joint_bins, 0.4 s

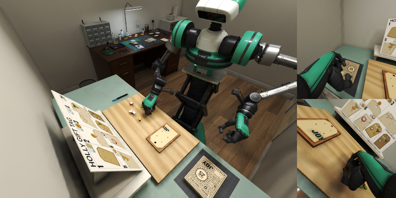R joints 21 25 -36 110 6 -76 39, 494 -106 880, 6 -1 -100, 100 5 6, 5, tips 18 32 106, 18 60 108, 7 43 67, -10 40 59, -21 40 54. L joints 24 92 -43 129 11 -39 128, 490 304 1020, 50 -42 -76, -79 -57 -20, 14, tips 17 -26 106, 17 -68 108, 7 -43 74, -10 -40 66, -21 -39 60. Torso joints 324. Base. Camera 953 272 1543, -56 -48 -67, -65 76 0

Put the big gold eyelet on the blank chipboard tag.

130 128 129 131 129 124 127 0 128 128 128 128 128 128 128 128 127 128 129 127 128 129 127 128 128 128 128 128 128 128 38 128 128 128 128 128 128 128 128 128 128 128 128 128 128 128 128 128 128 128
